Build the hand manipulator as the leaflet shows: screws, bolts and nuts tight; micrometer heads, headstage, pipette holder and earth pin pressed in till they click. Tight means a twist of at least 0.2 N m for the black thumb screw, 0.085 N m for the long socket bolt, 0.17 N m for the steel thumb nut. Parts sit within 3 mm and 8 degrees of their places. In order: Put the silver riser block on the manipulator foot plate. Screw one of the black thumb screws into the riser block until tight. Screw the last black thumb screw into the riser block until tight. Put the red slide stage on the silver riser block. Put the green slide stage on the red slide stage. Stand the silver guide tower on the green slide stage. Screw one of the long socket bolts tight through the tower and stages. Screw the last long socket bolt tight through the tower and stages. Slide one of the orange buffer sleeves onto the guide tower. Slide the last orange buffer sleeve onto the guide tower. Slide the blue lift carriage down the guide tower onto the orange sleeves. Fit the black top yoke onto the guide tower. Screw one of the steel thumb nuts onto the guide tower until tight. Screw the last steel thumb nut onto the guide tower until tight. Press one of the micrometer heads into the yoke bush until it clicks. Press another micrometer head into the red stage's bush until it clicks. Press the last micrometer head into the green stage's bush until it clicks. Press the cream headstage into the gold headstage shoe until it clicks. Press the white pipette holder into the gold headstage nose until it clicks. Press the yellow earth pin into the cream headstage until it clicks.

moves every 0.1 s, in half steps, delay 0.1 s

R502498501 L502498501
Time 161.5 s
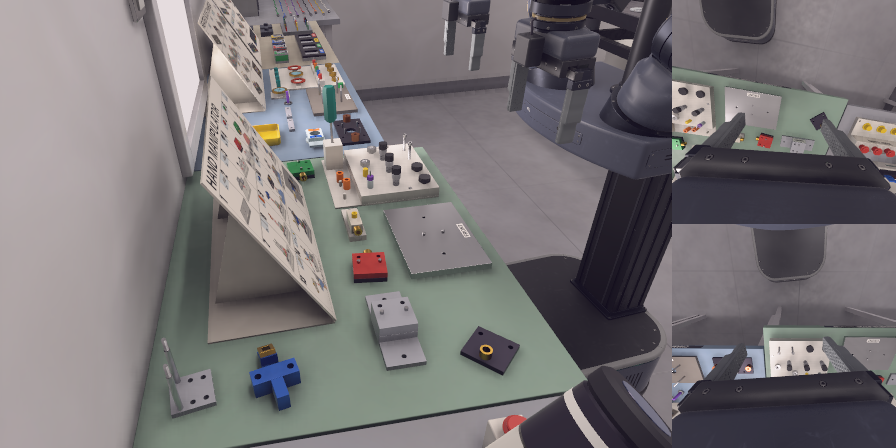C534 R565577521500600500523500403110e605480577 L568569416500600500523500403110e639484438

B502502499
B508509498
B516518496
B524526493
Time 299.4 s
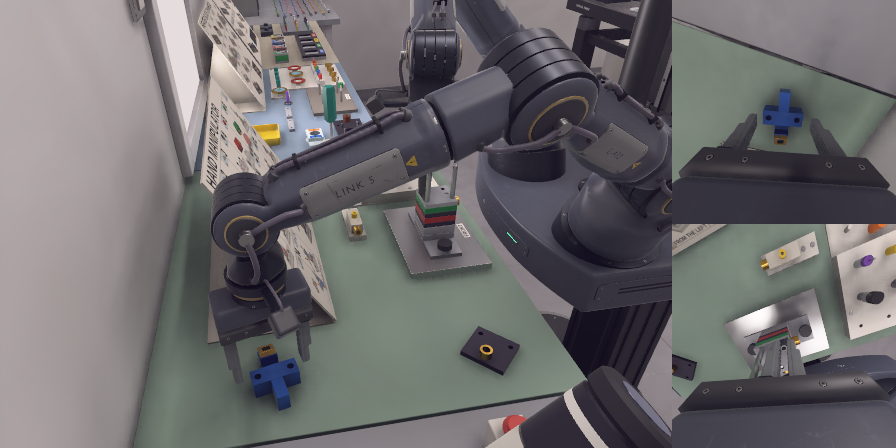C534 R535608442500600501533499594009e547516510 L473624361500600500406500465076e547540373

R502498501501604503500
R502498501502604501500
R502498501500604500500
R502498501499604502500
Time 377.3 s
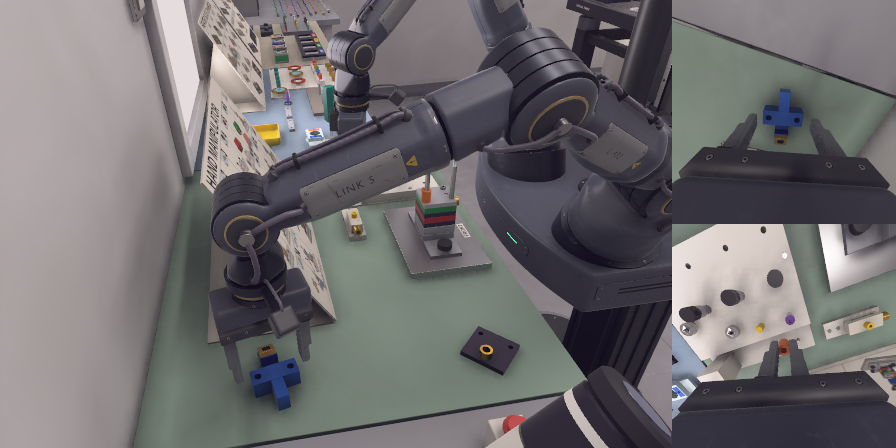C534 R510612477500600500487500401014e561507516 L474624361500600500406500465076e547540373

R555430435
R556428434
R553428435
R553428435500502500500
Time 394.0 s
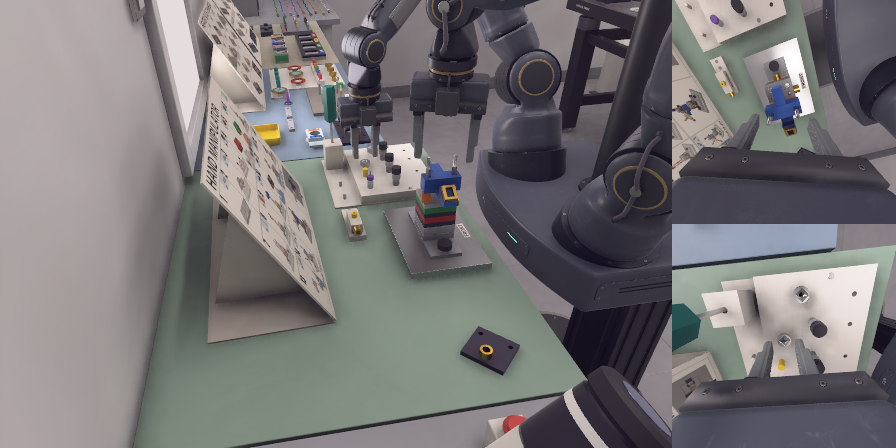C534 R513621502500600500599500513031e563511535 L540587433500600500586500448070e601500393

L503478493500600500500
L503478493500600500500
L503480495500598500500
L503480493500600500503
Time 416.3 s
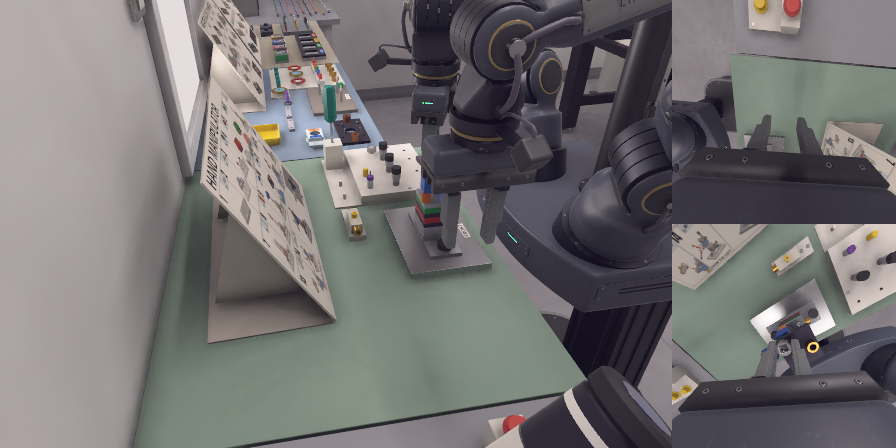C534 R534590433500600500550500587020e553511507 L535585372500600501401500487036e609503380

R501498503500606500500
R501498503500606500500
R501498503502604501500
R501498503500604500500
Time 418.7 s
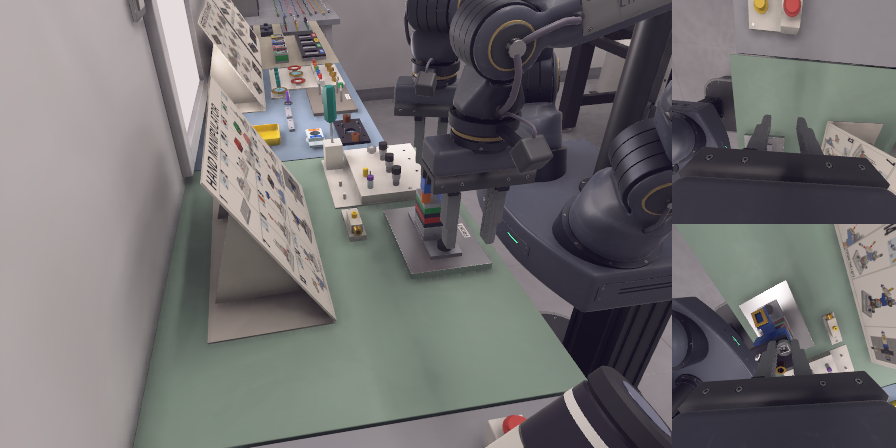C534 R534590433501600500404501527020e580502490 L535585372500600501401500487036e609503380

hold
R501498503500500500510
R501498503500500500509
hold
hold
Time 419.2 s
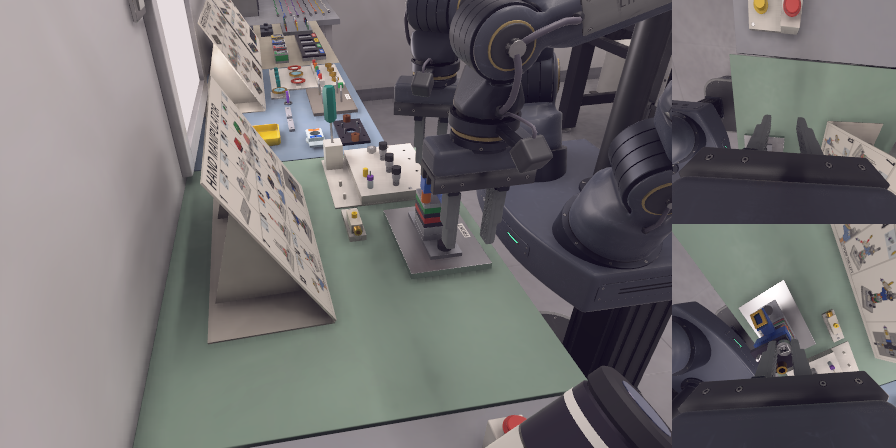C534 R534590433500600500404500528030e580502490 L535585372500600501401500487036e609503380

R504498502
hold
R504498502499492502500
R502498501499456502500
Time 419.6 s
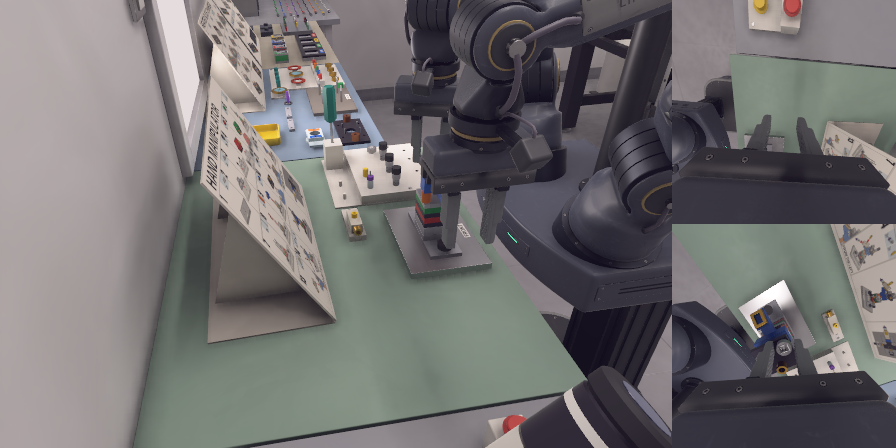C534 R534590433500600500403500526029e580502490 L535585372500600501401500487036e609503380

R501498503500418500500
R501500503500400500500
R501500503500394500500
R504498502500396500500
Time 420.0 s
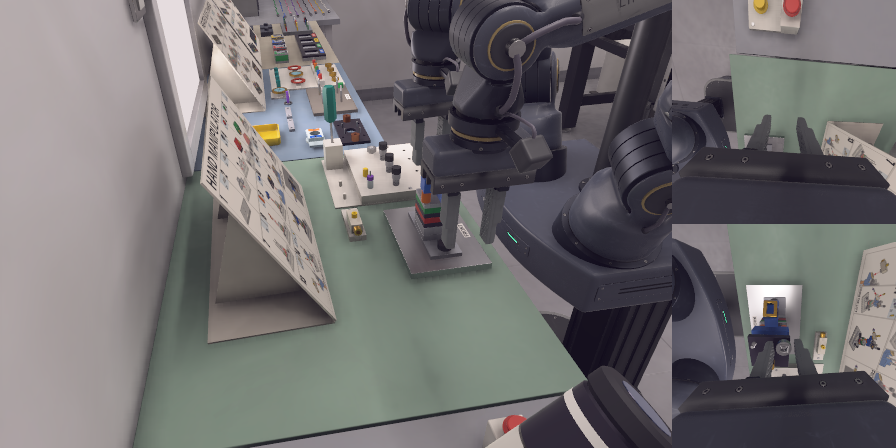C534 R534590433500600500409500459029e576503493 L535585372500600501401500487036e609503380

R502498501500396500500
R502498501500394500500
R501498503498396499500
R501498503498394499500
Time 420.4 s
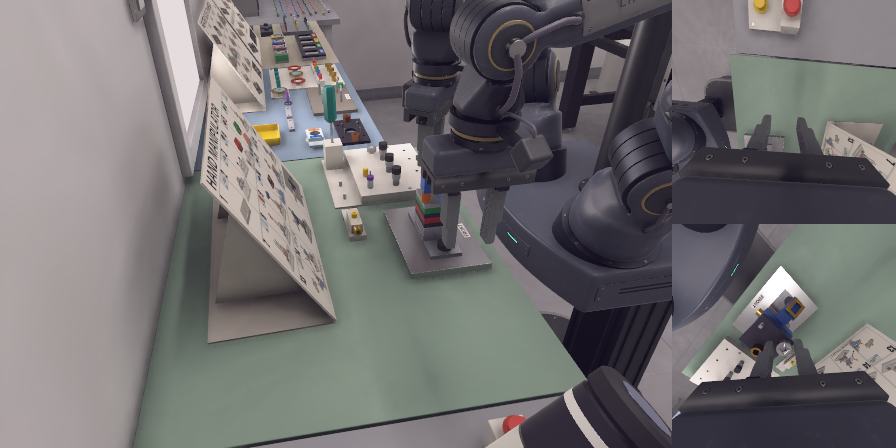C534 R534590433500600500463500407029e571504497 L535585372500600501401500487036e609503380

R501500503500394500500
R504500502500396500500
R504500502500396500500
R501498503500396500500
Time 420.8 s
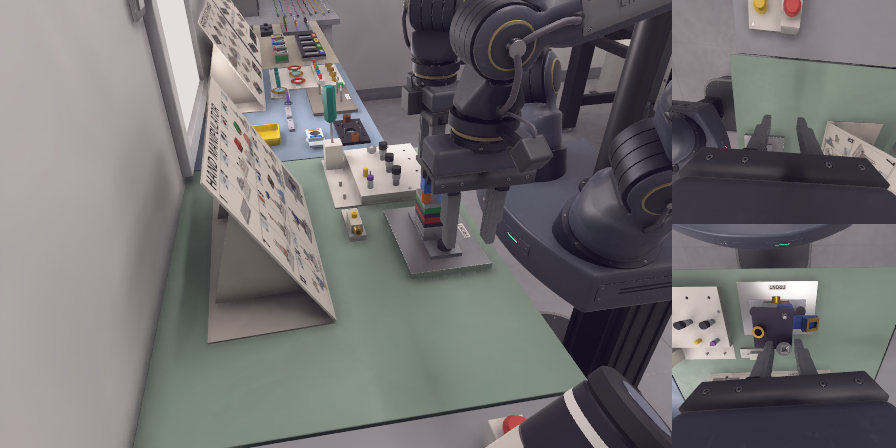C534 R534590433500600500548500412029e567505500 L535585372500600501401500487036e609503380

R502498501500394500500
R502500501500394500500
R502500501500394500500
R501498503500396500500
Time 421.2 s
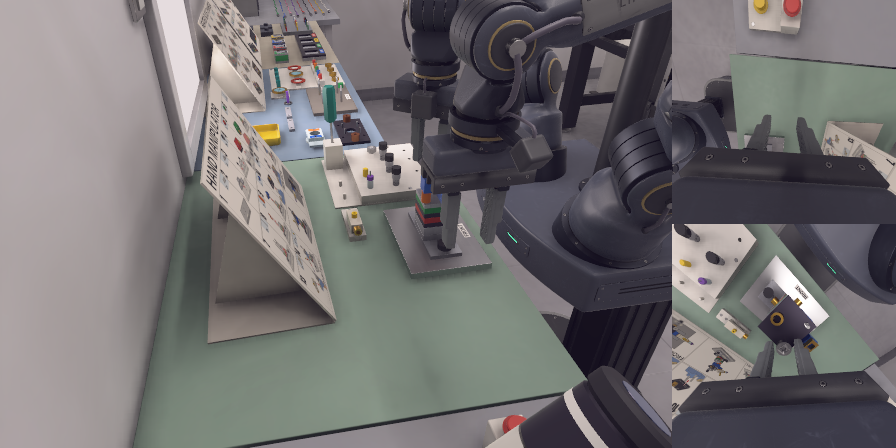C534 R534590433501600500593499463029e562507502 L535585372500600501401500487036e609503380

R501498503500396500500
R502498501500396500500
R504500502500396500500
R503500504500392500500
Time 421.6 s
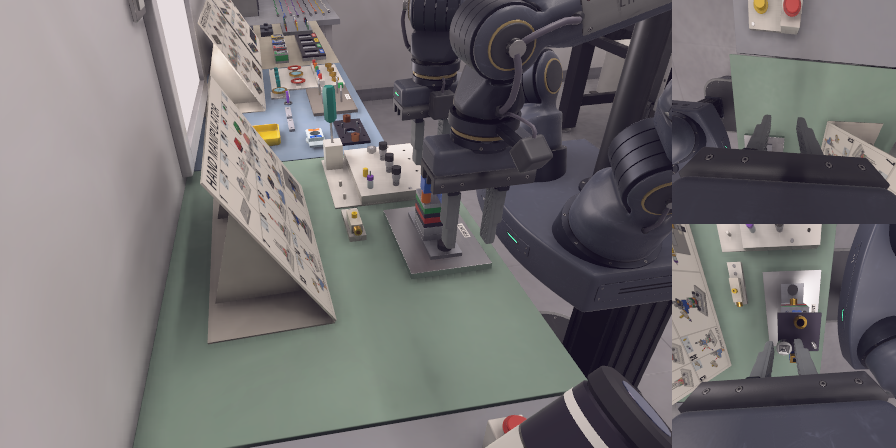C534 R534590433500600501588499547029e557509504 L535585372500600501401500487036e609503380

R501500503498396499500
R502498501498396499500e471518515
R502498501500396500500
R501500503499396502500
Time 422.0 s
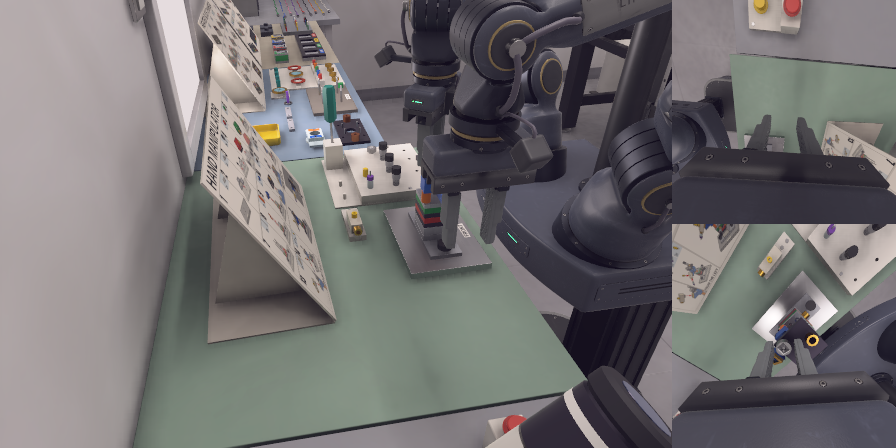C534 R534590433500600501529499596029e552512507 L535585372500600501401500487036e609503380

R501500503499400502500
R501498503500438500500
R502498501
hold
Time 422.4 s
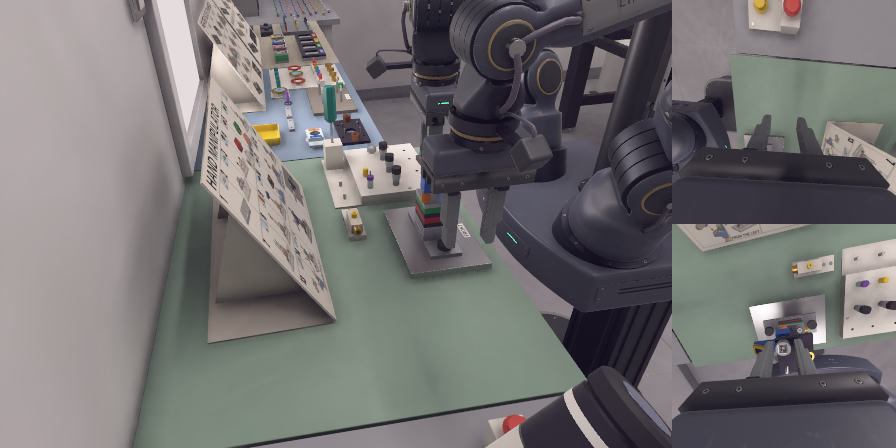C534 R534590433500600500492500600029e549514508 L535585372500600501401500487036e609503380

R502500501500500500471
hold
hold
hold
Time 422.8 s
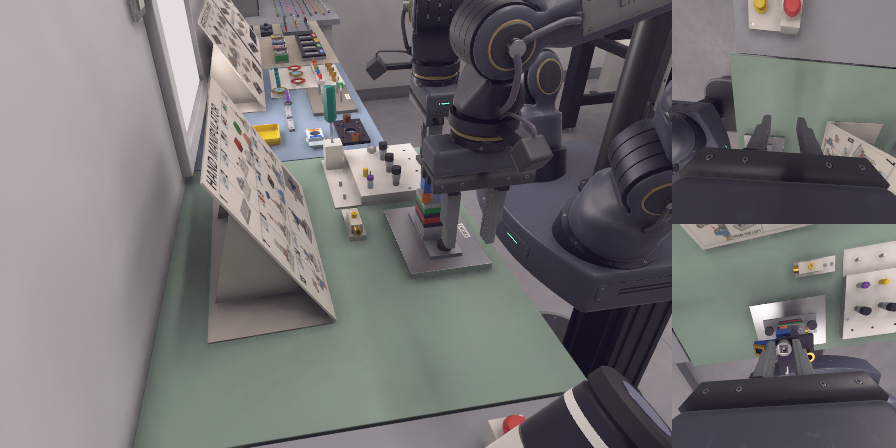C534 R534590433500600501492500600021e549514508 L535585372500600501401500487036e609503380

R504498502500508500500
R504498502500544500500
R504498502500582500500
R504498502500600500500
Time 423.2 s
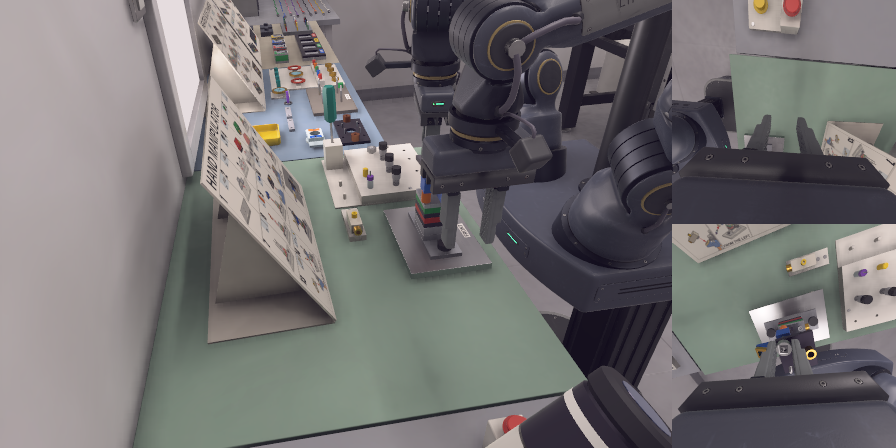C534 R534590433500600500533500595021e551513507 L535585372500600500401500487036e609503380

R504498502500604500500
R504498502500604500500
R504498502500606500500
R502498501500606500500
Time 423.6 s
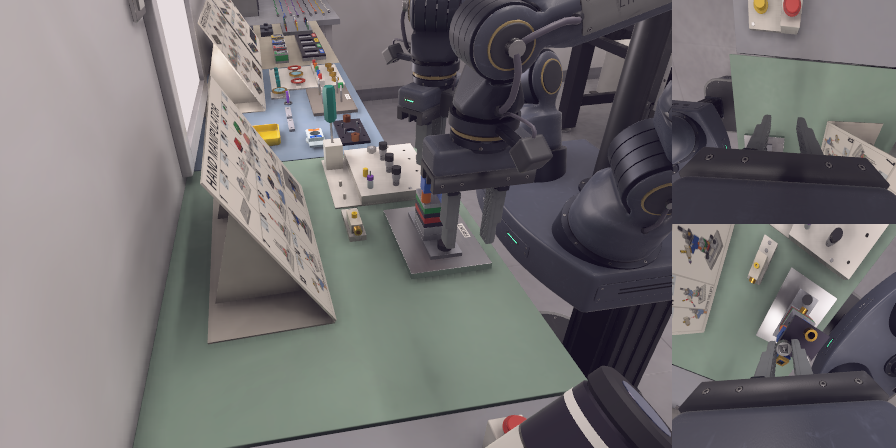C534 R534590433501600500585500553021e556510505 L535585372500600500401500487036e609503380

R502498501502606501500
R502498501502604501500
R502498501500604500500
R502498501500606500500
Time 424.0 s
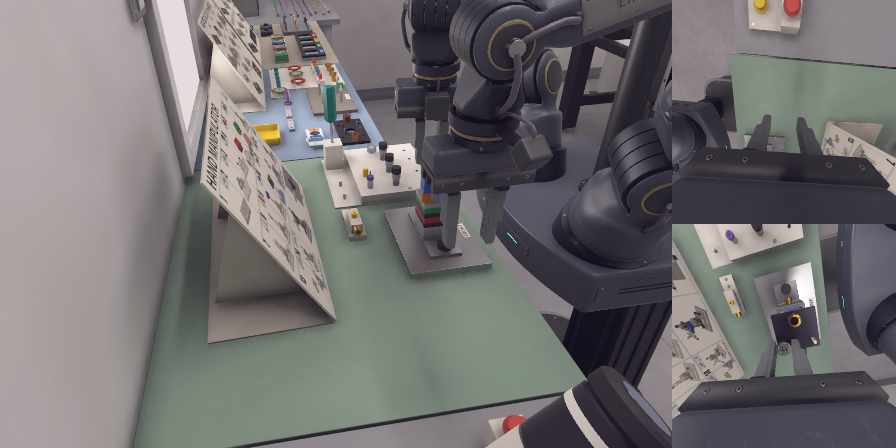C534 R534590433501600500598500478021e561507503 L535585372500600500401500487036e609503380

R502498501500606500500
R502498501500606500500
R502498501500604500500
R501498503500606500500
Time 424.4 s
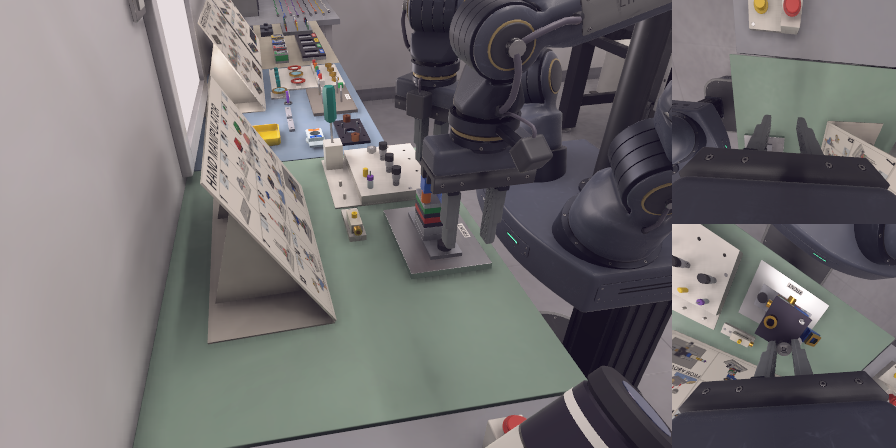C534 R534590433501600500553500416021e566505500 L535585372500600500401500487036e609503380

R501498503500604500500
R501498503502606501500
R501498503502606501500
R501498503502604501500
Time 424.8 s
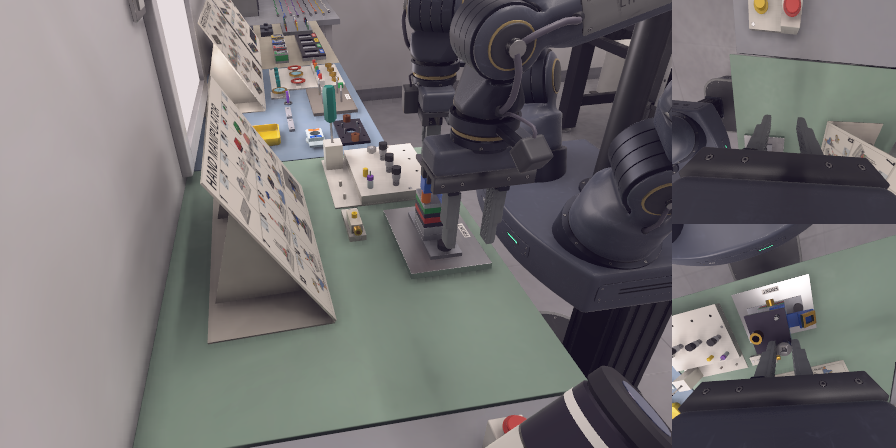C534 R534590433501600500479500402021e570504497 L535585372500600501401500487036e609503380

R501498503502604501500
R501496503502608501500
R501496503500604500500
R501496503500606500500
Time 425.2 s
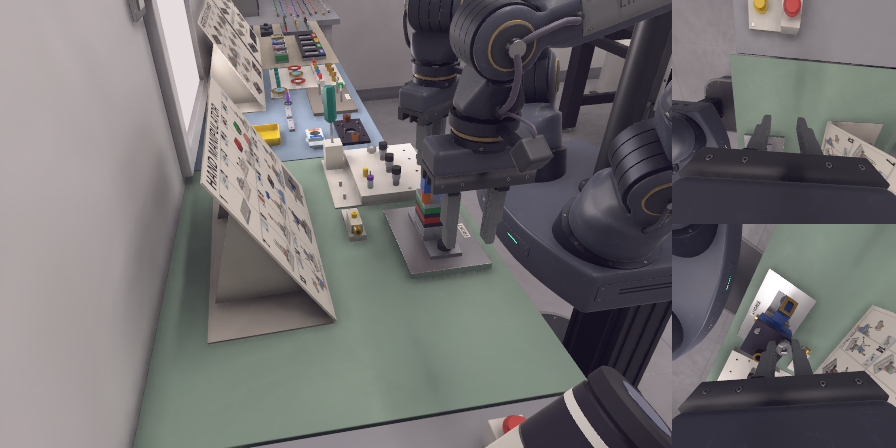C534 R534590433501600500412501453021e574503494 L535585372500600501401500487036e609503380

R501496503502604501500
R501496503502606501500
R501496503502598501500
R501496503499564502500
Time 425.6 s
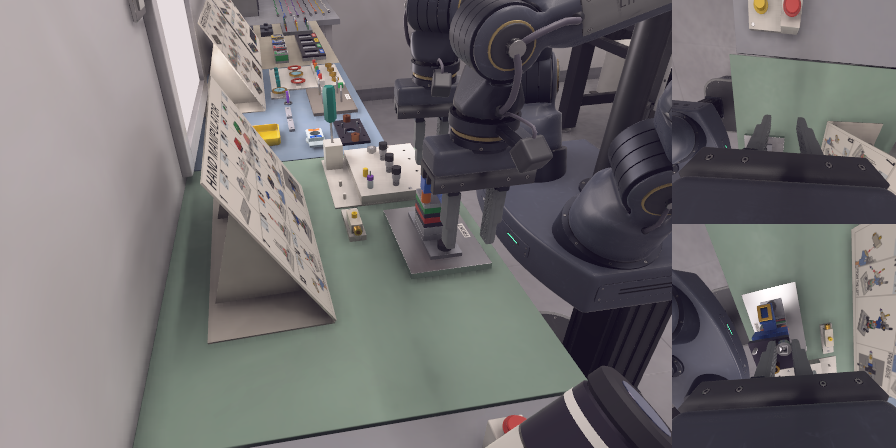C534 R534590433501600500403501524021e579503491 L535585372500600501401500487036e609503380

hold
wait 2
R501496503500500500510
R501496503502500501508
hold
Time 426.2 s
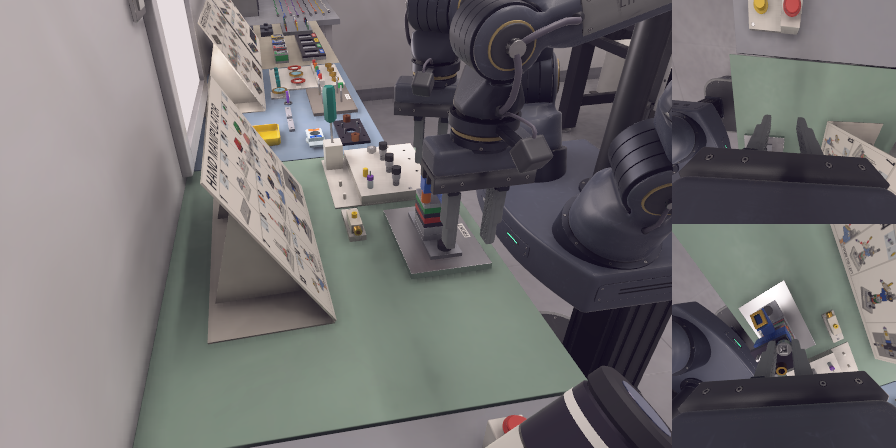C534 R534590433500600500404500528021e580503490 L535585372500600501401500487036e609503380

hold
hold
R504500502
R504500502500476500500
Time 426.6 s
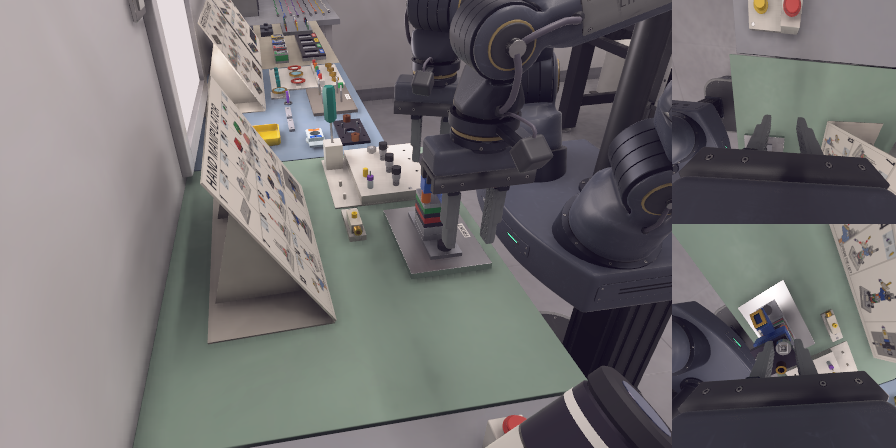C534 R534590433500600500404500528029e580502490 L535585372500600501401500487036e609503380

R504500502498436499500
R501500503498406499500
R501500503500396500500
R501498503500396500500
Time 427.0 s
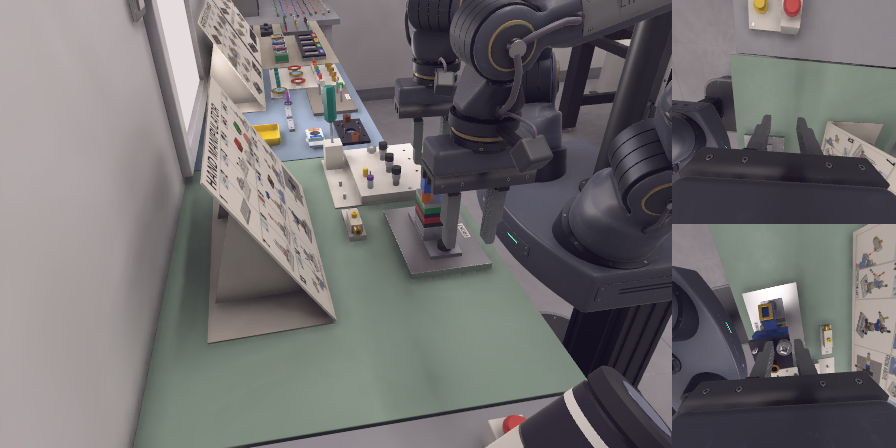C534 R534590433500600500402500479029e576503493 L535585372500600501401500487036e609503380

R501498503500394500500
R501498503500394500500
R502498501500396500500
R502498501498394499500
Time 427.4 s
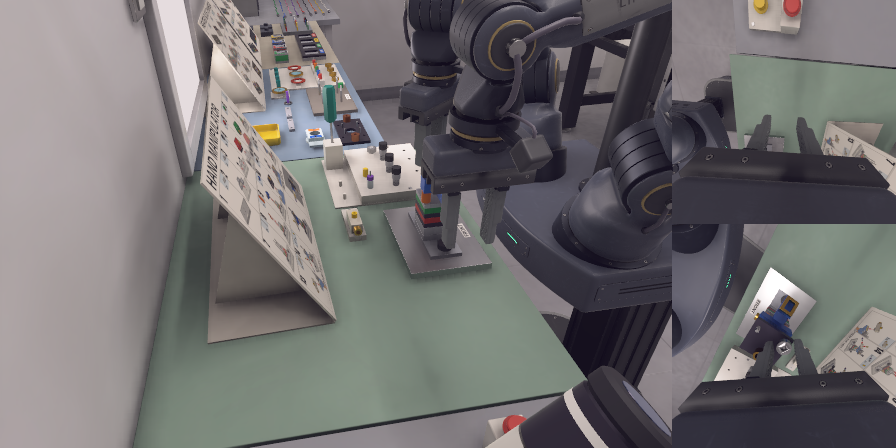C534 R534590433500600500454500411029e572504496 L535585372500600501401500487036e609503380

R504500502498394499500
R503500504500394500500
R501498503500394500500
R501498503500396500500
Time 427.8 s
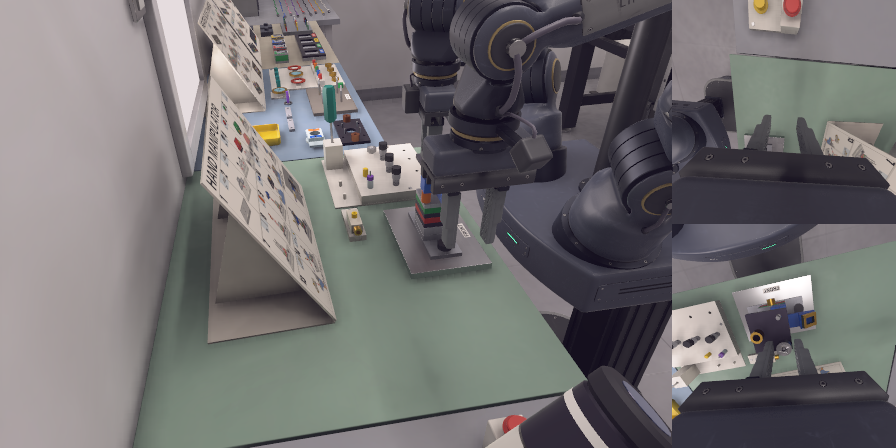C534 R534590433501600500531500405029e567505499 L535585372500600501401500487036e609503380

R502500501500396500500
R502500501500394500500
R502498501500396500500
R501498503500396500500
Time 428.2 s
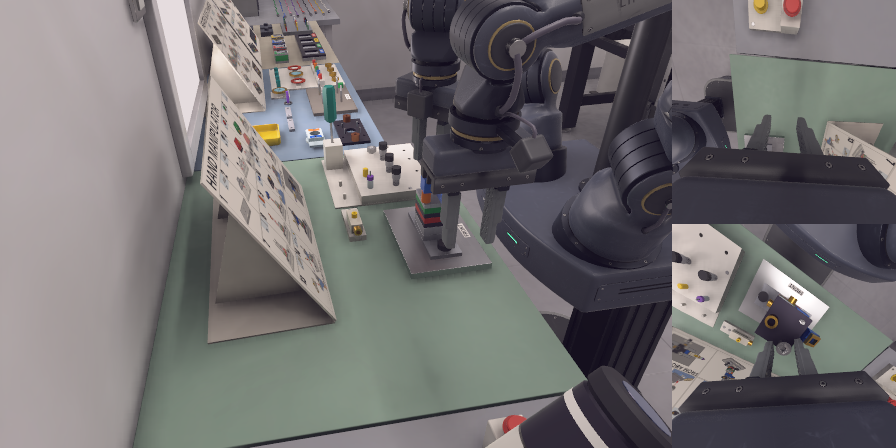C534 R534590433501600500589500454029e563507502 L535585372500600501401500487036e609503380

R501498503500394500500
R501500503498396499500
R502500501498394499500
R504500502500394500500
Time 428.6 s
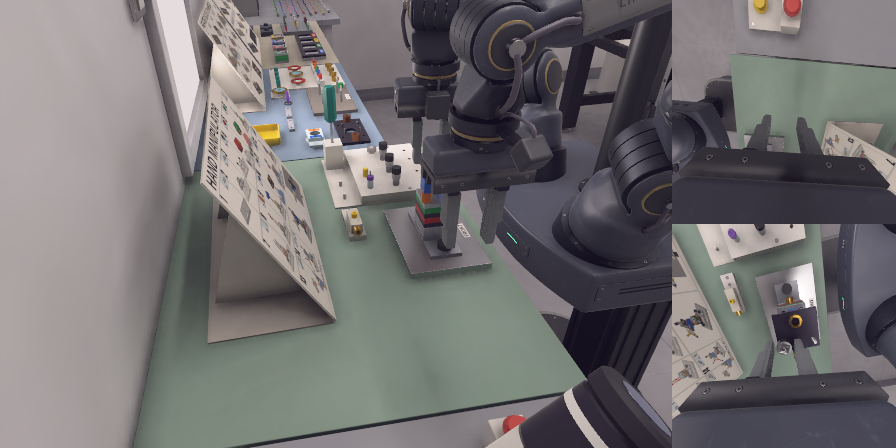C534 R534590433501600500596499529029e558509504 L535585372500600501401500487036e609503380

R504498502500394500500
R501498503499394502500
R501498503499394502500
R502500501500394500500e468518511
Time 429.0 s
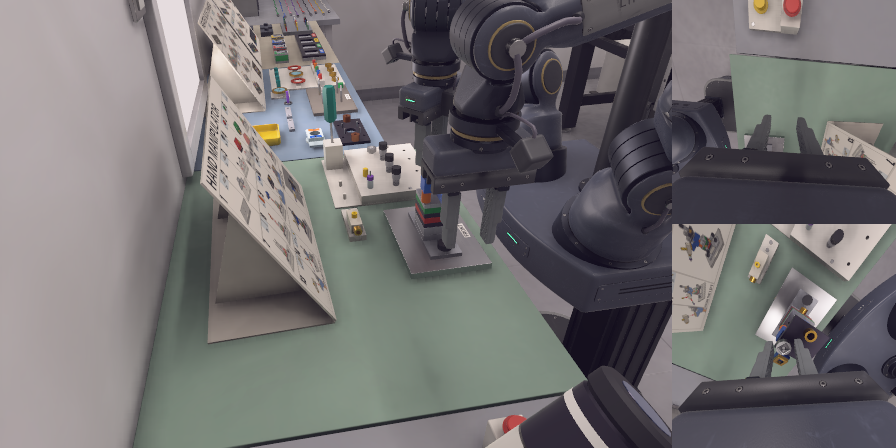C534 R534590433500600500548500588029e553511507 L535585372500600501401500487036e609503380

R502500501500394500500
R501498503498418499500
R503498504500460500500
hold
